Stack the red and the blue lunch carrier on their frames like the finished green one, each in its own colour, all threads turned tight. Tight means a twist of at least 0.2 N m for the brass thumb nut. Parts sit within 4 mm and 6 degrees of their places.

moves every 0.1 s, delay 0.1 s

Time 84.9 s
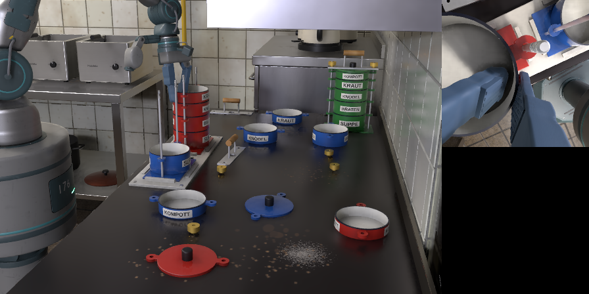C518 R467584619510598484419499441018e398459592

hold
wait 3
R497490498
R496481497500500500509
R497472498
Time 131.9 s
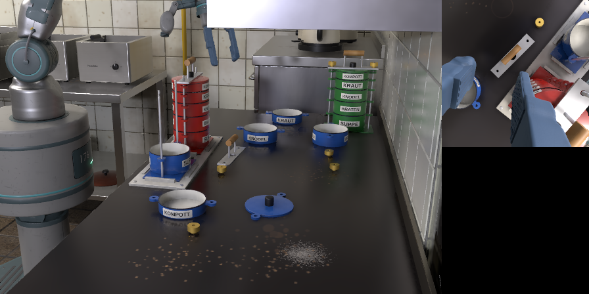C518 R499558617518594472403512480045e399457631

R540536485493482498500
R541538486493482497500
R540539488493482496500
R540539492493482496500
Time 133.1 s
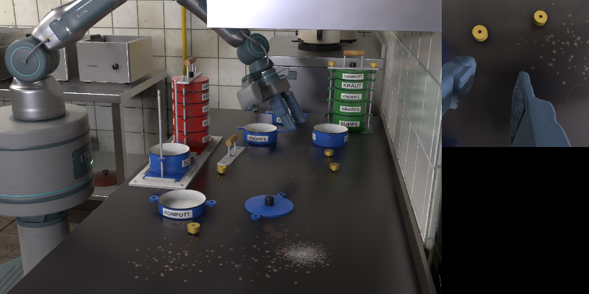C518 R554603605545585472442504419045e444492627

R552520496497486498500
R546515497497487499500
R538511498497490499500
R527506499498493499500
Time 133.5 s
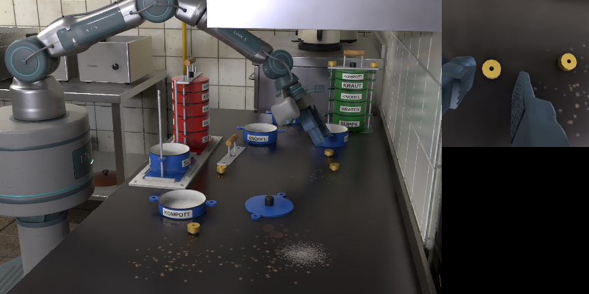C518 R574612603549584477458500409045e456512624

R518503500499495498500
R508500500
hold
hold
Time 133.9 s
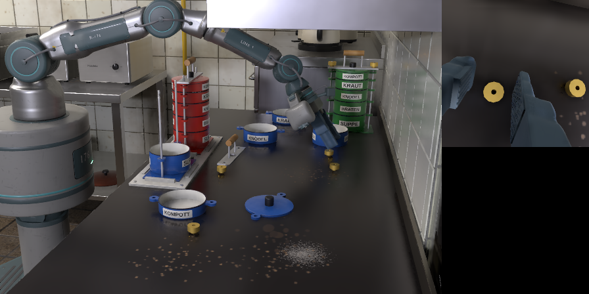C518 R581614603551583479463499407045e459523623

hold
R499504501
R499509502500501500500
R499512503
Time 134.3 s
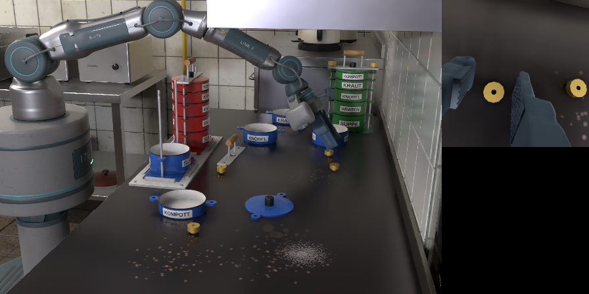C518 R581615603552583479463499407045e460523623

R500509504
R500507504
R501505504
R500502502
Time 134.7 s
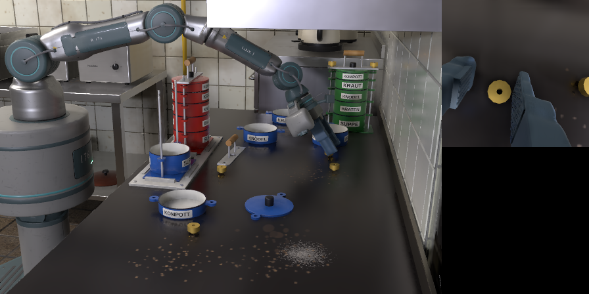C518 R581619605551583478462499407045e461526624

hold
hold
R499498500500500500460
R499498500500500500460
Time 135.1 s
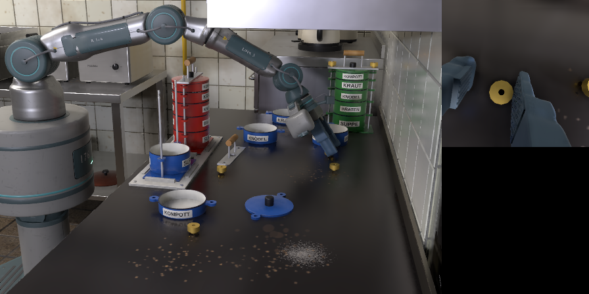C518 R581620605551583478462499407045e461527624

R499499500500500500460
R498499500500500500476
hold
hold
hold
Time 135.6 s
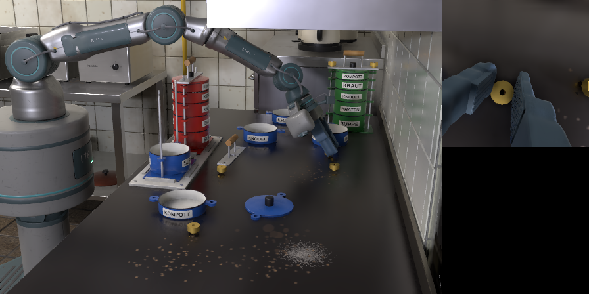C518 R581620605551583478462499407023e461527624

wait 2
R499490500
R498481501500501500500
R492475504500503499500
R483477509500505499500
R472477516499508499500
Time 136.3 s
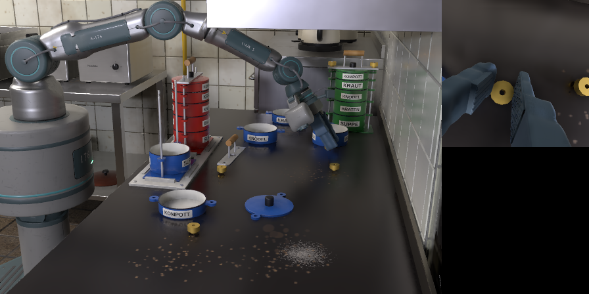C518 R580614605551583477460499408023e460523625

R463476522498512499500
R457475526498515499500
R454473527498516500500
R454471527498516500500
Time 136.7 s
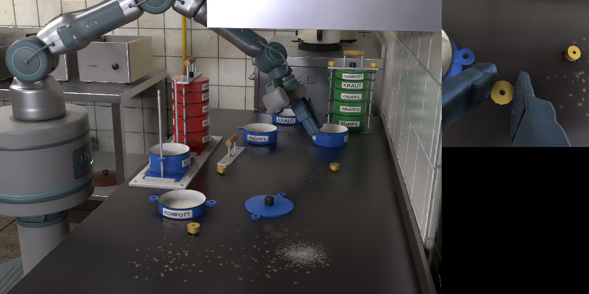C518 R567605614549581468447499415023e452505632

R454470526499516501500
R454470526499517501500
R454469525500517502500
R454468525500517502500
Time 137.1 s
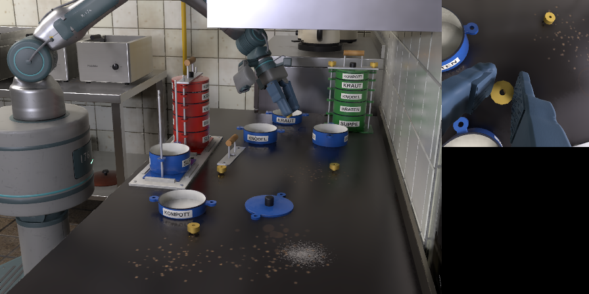C518 R549594625541580456429498429023e442491642

R454468525500517502500
R453468524500517502500
R452469522500516502500
R450469518501516501500
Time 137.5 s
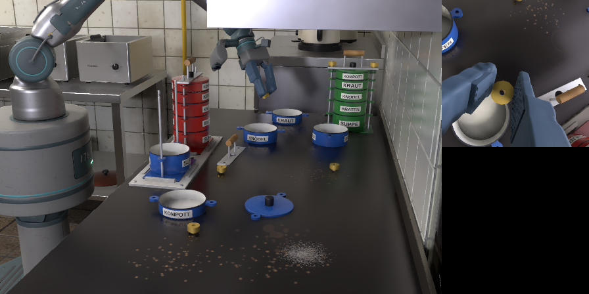C518 R531581636529580448415497447023e432481648

R448471517502515501500
R447471515502515501500
R447472514502515501500
R446474513502515500500
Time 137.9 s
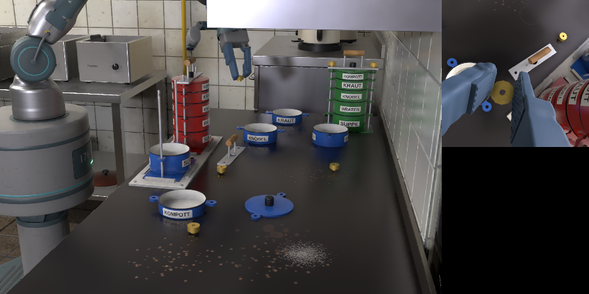C518 R510569643518581444406497466023e420471651

R445475511502515500500
R447478508501514500500
R453483505501512501500
R463489502501509501500
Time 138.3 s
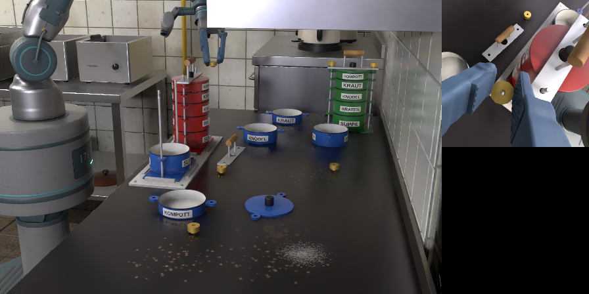C518 R489559648508582443401500486023e407463650

R474492500501507501500
R486495499
hold
hold
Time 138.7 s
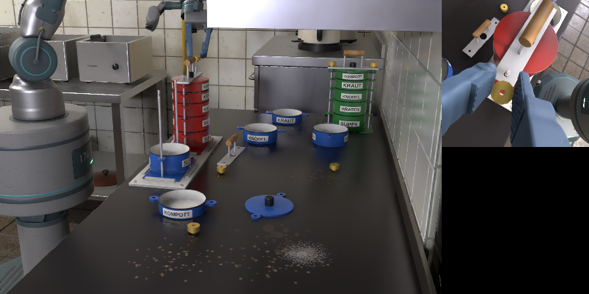C518 R478556648502582443400499495023e400460648

R499499500
R499499499
R499499494
R499499489
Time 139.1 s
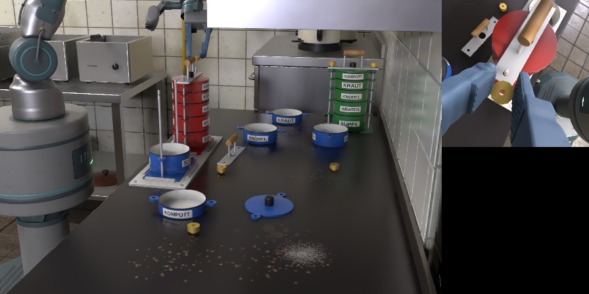C518 R478556649502582443400499495023e401460648

R500499486
R500499485
R500501487
R499503489
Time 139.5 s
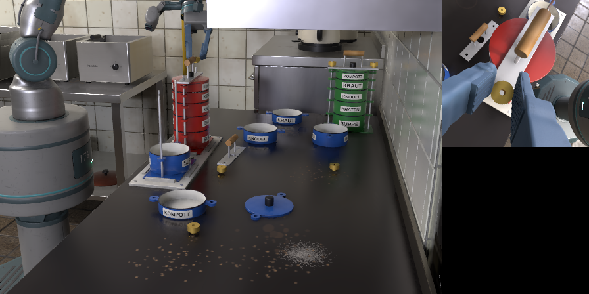C518 R478556644502583444400499495023e400459646

R499505493
R499505497
R499504500
R499503500
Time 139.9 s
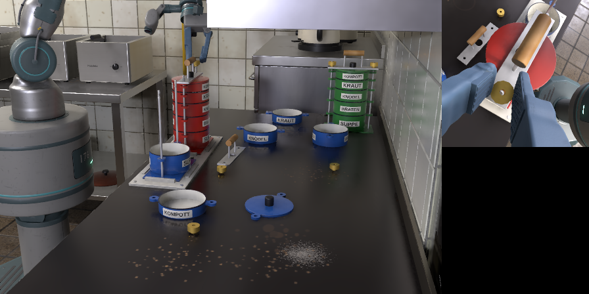C518 R478559641502583444400499495023e400459645

R499503499
R499503499
hold
hold
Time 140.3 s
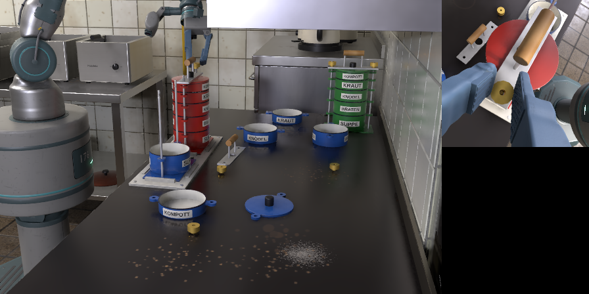C518 R478560641502582443400499495023e401459646

hold
R499501499
R499504499
R499505499
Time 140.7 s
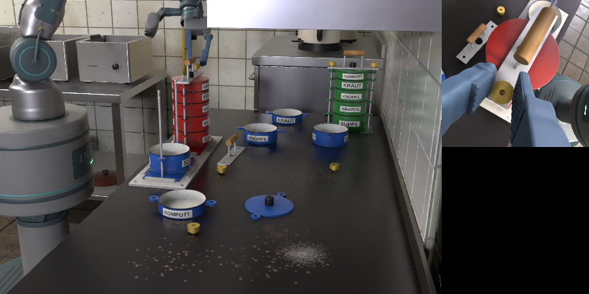C518 R478561641502582443400499495023e401460646

R499503500
R499501500
R499500499
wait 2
R498501499500500499510
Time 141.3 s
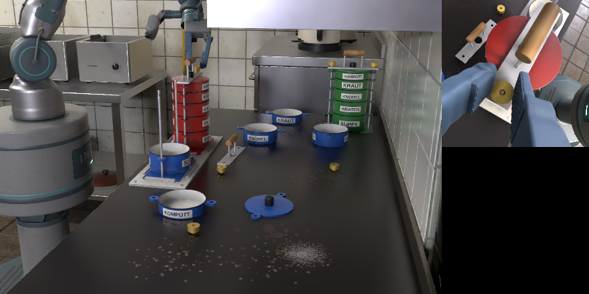C518 R478563641502582443400499495023e402460646

R497501499
hold
hold
hold
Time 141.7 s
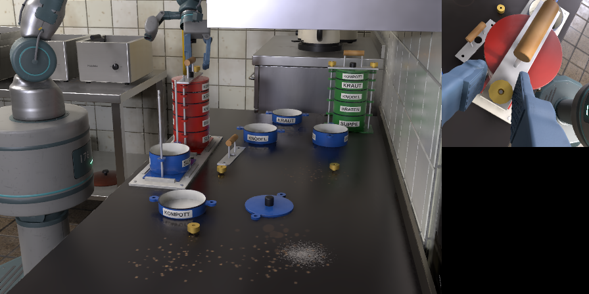C518 R478563641502582443400499495033e402460646

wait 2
R500500500511488503500
R501501500522475507500
R500501499527468510500
R500502501525467512500
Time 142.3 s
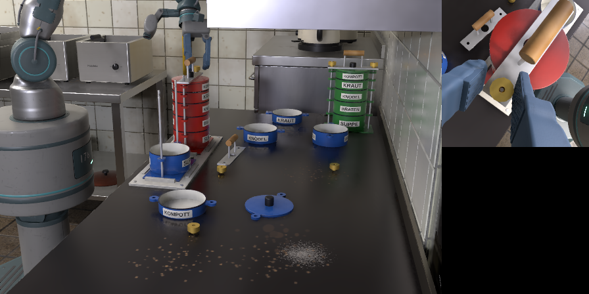C518 R478564641505587452401497485033e397457642

R501503503523468515500
R500503502520470517500
R499501501513480511500
hold
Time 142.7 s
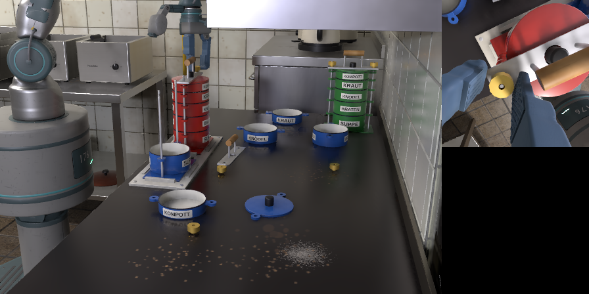C518 R478566642498599490423492437033e397457635

R497498501501498500500
R499499500500500500500
hold
hold
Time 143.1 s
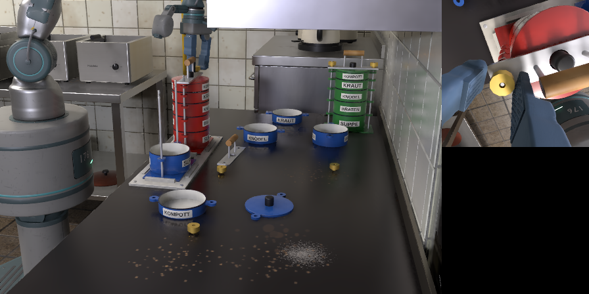C518 R478566642495600495428493431033e398457634

R499499500
R500499500500500500485
hold
R500499500
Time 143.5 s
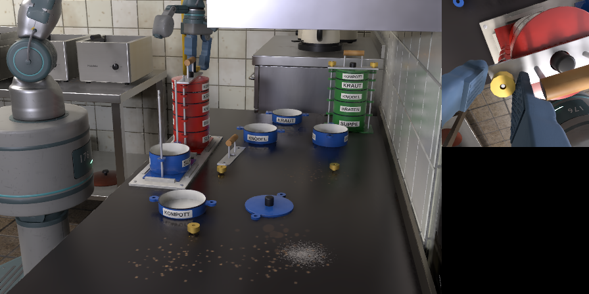C518 R478566642495600495428493431026e398457634

hold
R499499500500504500500
R498499502500525500500
R497499504500547500490
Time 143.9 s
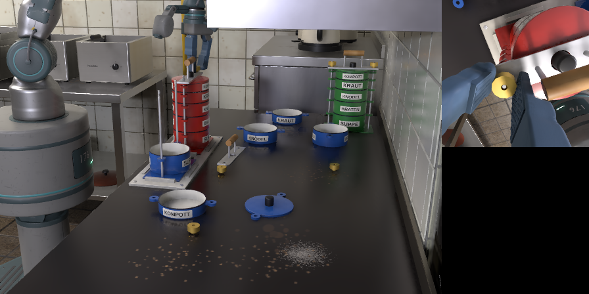C518 R478566643494600495425493435023e399457634

R497499506500560500500
R498499507500562500500
R500499507500562501500
R501499507501562500500
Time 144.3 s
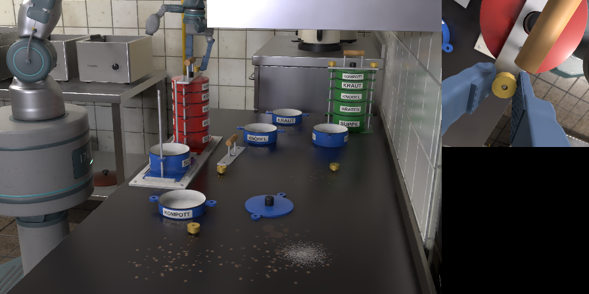C518 R477566645493600500401493512023e399457634

R503498506501563500500
R504498506501559500510
R502498504501538500500
R499498503501511500500
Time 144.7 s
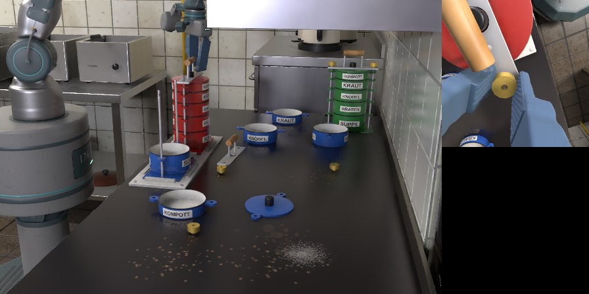C518 R479566647495600505444493582026e399457634

R496499499501477500500
R494499496500452500500
R494499493500439500500
R495499492500437500500
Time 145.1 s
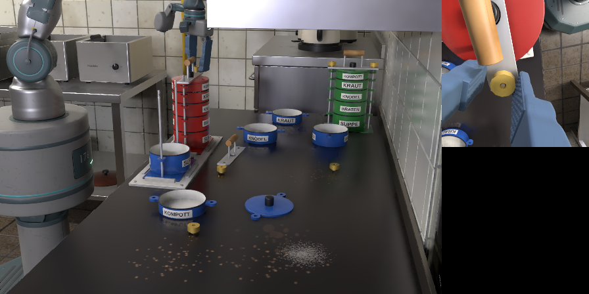C518 R478566647494600503417493555033e398457634

R498499491500437500500
R500499491500438500500
R502499492500438500500
R503499494500442500485
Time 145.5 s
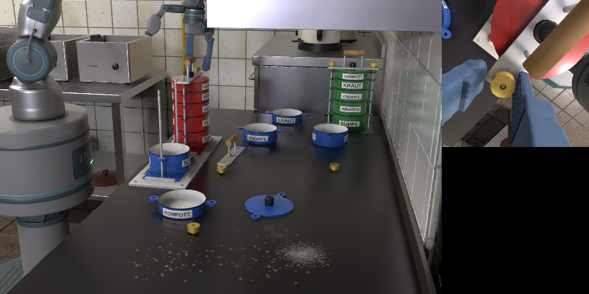C518 R477566644493600498405492469033e399457634

R502499497500462500500
R501498499
R500498500500498499500
hold
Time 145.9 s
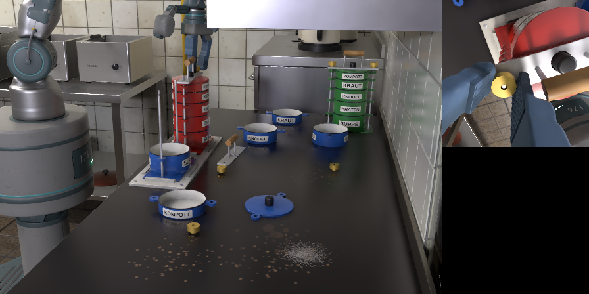C518 R478566642494600495428492431024e399457634

hold
R499498500499504500500
R497498502500525500490
R496498504500547500500
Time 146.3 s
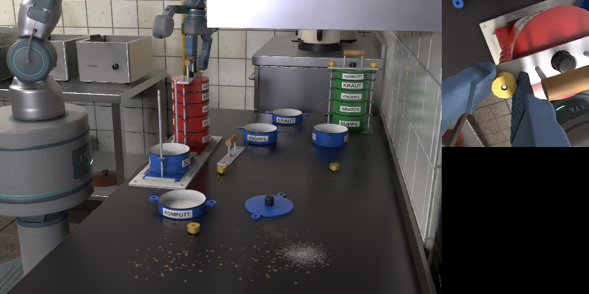C518 R478566643494600495425492435023e399457634

R497498506500560500500
R498498507500562501500
R500498507501562500500
R501498507501562500500
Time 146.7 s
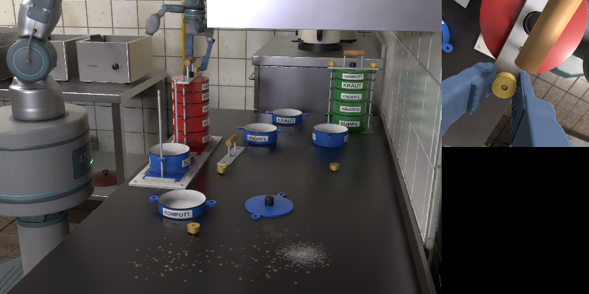C518 R478566645493600500401493513023e399457634

R503498506501562500500
R504498506501559500510
R502498504501538500500
R499498502500511500500
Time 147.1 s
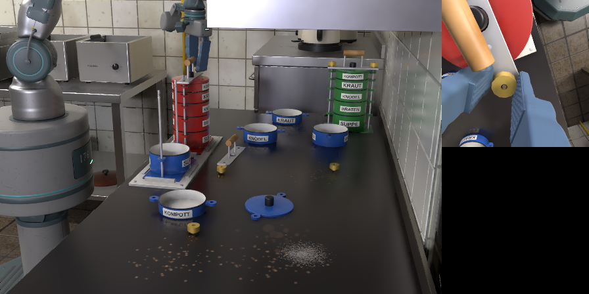C518 R479566648496600505444493582033e398457634

R496499498500477500500
R494499496500452500500
R494499493501440500500
R495499492500437500500
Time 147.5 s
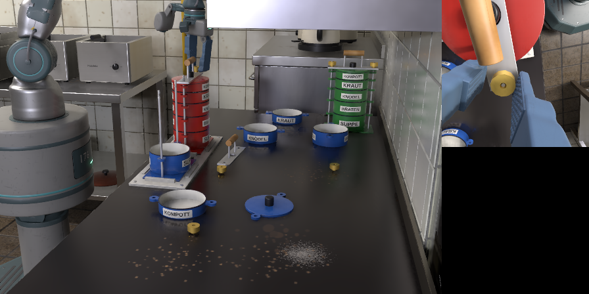C518 R478566647494600503417493555033e398457634

R497499491500437500500
R499499492500437500500
R502499492500438500500
R504499494500442500485
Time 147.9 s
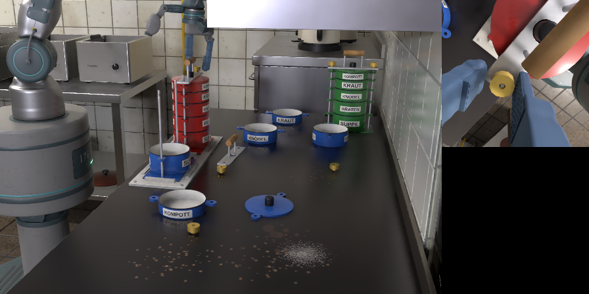C518 R477566644493600498405492469033e398457634

R503499497499462500500
hold
R500499500500498499500
hold
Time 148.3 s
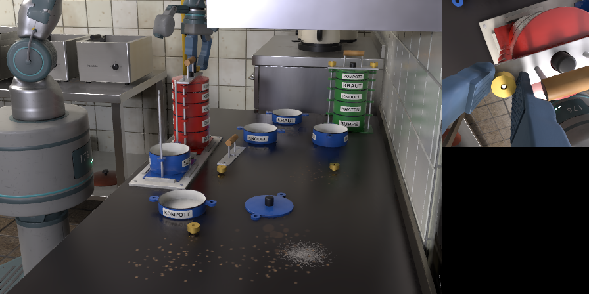C518 R478566642494600494428492431024e399457634

hold
R499499500500504500500
R497499502500525500490
R496499504500547500500
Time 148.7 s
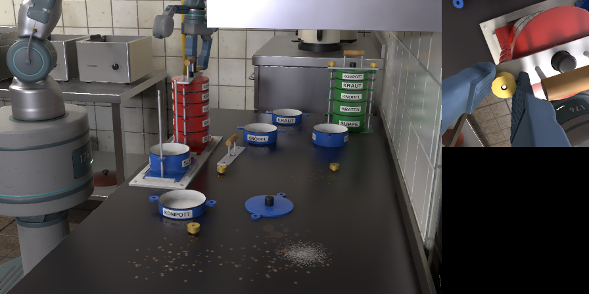C518 R478566643494600495425493435024e399457634

R496498506500560500500
R498498507500562501500
R499498507500562501500
R501498507501562500500
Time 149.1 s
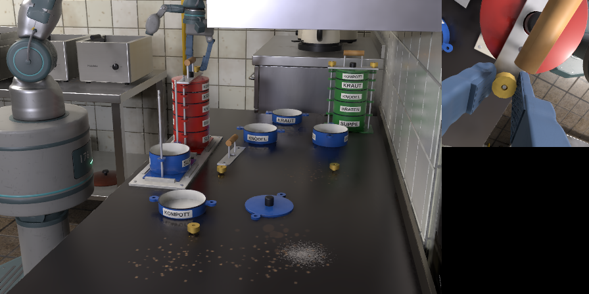C518 R478566645493600500401493513023e399457634

R503498506501563500500
R503498506501559500510
R502498504501538500500
R499498503501511500500
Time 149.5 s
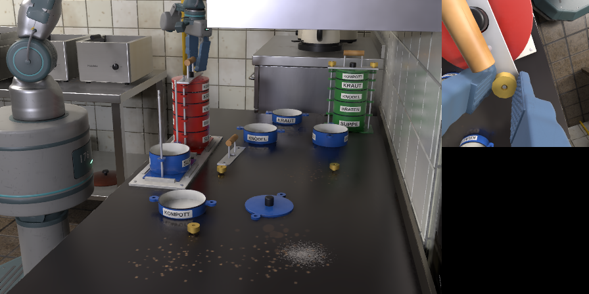C518 R479566647496600505444494582023e398457634

R496498499500477500500
R494499496500452500500
R494499493500439500500
R496499492500437500500
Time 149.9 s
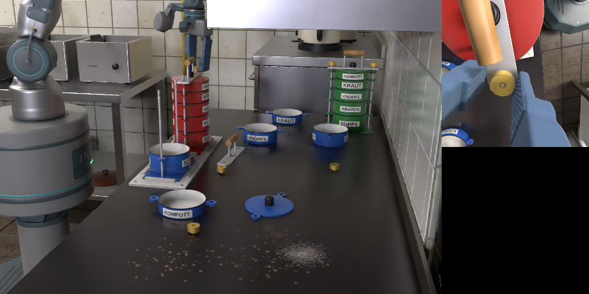C518 R478566647494600503417493555033e398457634

R498499491500437500500
R499499492500438500500
R501499492500438500500
R503499494500442500485
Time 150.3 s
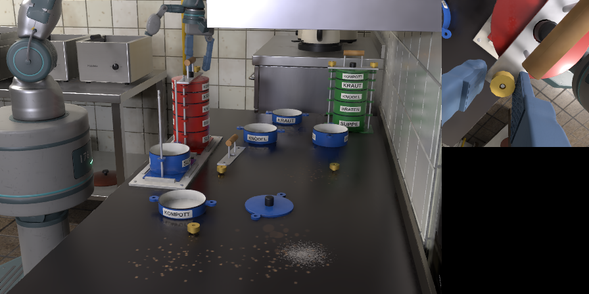C518 R477566644493600498405493469033e398457634

R503499496499462500500
hold
R500499500500498499500
hold
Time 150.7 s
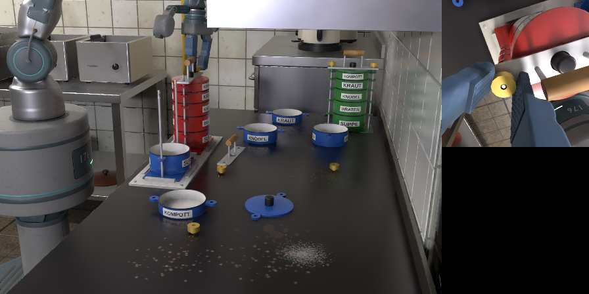C518 R478566642494600495428492431024e399457634

R499499500500500500500
R499499500500504500500
R497499502500525500490
R496499504500547500500
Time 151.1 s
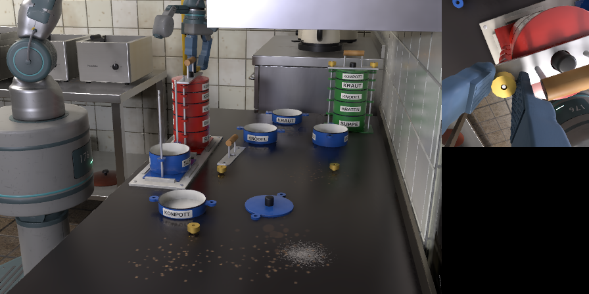C518 R478566642494600495425493435024e399457634

R496499506500560500500
R498498507500562501500
R499498507500562500500
R501498507501562500500
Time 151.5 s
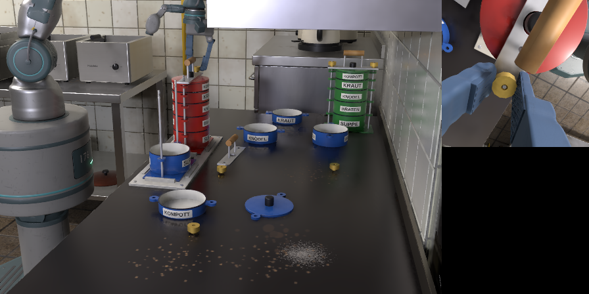C518 R478566645493600500401493513023e399457634

R502498506501563500500
R503498505501559500510
R502498504501537500500
R500498503501515500500
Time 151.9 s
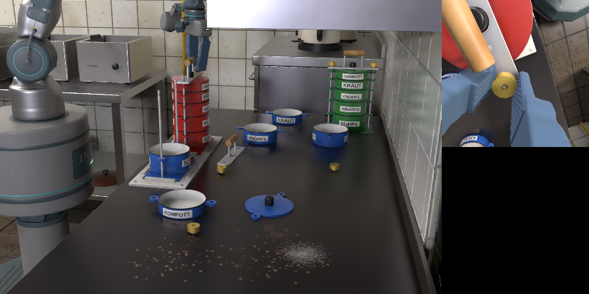C518 R479566647495600505444494582023e398457634

hold
hold
hold
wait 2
R496499497500475500500
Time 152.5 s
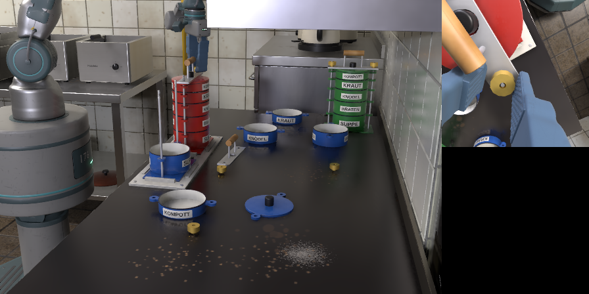C518 R479566648496600506448493585033e398457634

R494499495500450500500
R494499493500438500500
R495499492500438500500
R497499491500437500500
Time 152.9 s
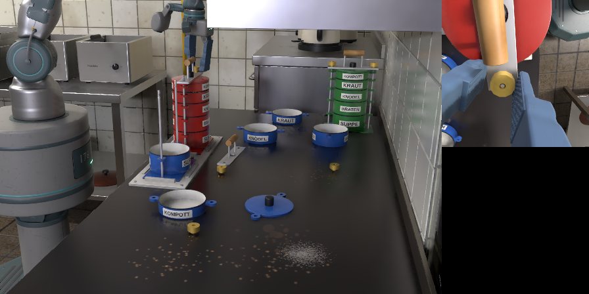C518 R477566646493600503411493545033e398457634

R499499492500437500500
R502499493500438500500
R504499494500442499485
R503499496499462499500
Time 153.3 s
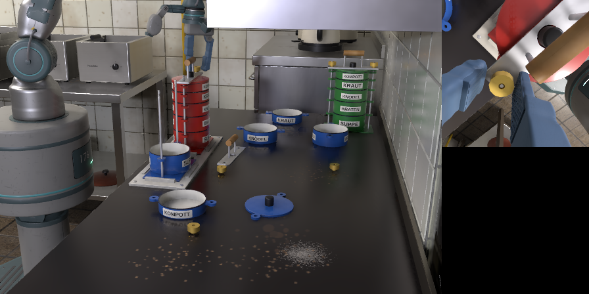C518 R477566643493600497409492459033e399457634

hold
R499499500500498500500
hold
hold
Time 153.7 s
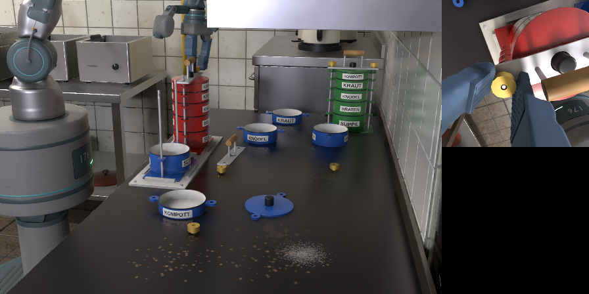C518 R478566642495600495428492431024e398457634

R499499500500504500500
R497499501500525500490
R496499504500548500500
R496499506499560500500
